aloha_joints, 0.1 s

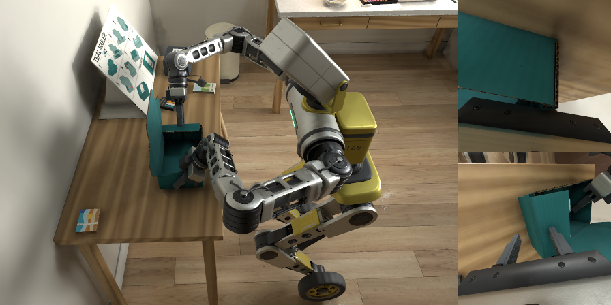R joints 95 51 -87 94 119 -73 40, 473 -140 76, 0 57 -82, -1 82 57, 58. L joints 105 34 -108 120 56 -75 95, 483 94 26, 62 0 -78, -1 100 -1, 14. Torso joints 204. Base. Camera 357 860 985, -4 -68 -73, -100 6 0
[1.826, 0.585, -1.878, 2.086, 0.982, -1.304, 1.650, 0.13, 1.652, 0.885, -1.520, 1.637, 2.081, -1.272, 0.704, 0.53, 0.204, 0.000, 0.000, 0.000]

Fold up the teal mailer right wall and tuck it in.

[1.813, 0.589, -1.893, 2.094, 0.945, -1.297, 1.665, 0.12, 1.674, 0.850, -1.540, 1.647, 2.038, -1.280, 0.760, 0.50, 0.203, 0.000, 0.000, 0.000]
